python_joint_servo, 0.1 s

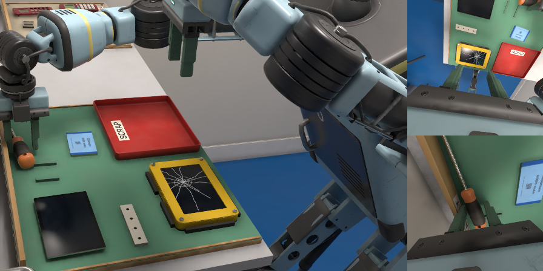R joints 115 15 -93 36 -86 85 -71, 689 -222 38, -2 5 -100, -100 -2 2, 40. L joints 143 8 -82 86 115 -103 82, 434 -20 314, -1 0 -100, 0 -100 0, 56. Torso joints 386. Base. Camera 758 813 708, -36 -78 -52, -93 35 13
right.servo_j([1.999, 0.270, -1.615, 0.629, -1.506, 1.483, -1.237])
right.gripper.move(0.040)
left.servo_j([2.502, 0.145, -1.424, 1.502, 2.005, -1.795, 1.440])
left.gripper.move(0.056)
torso.move(0.386)
base.move(0.000, 0.000, 0.000)

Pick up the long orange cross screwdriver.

right.servo_j([1.999, 0.283, -1.617, 0.657, -1.506, 1.487, -1.222])
left.servo_j([2.501, 0.145, -1.424, 1.501, 2.004, -1.795, 1.439])
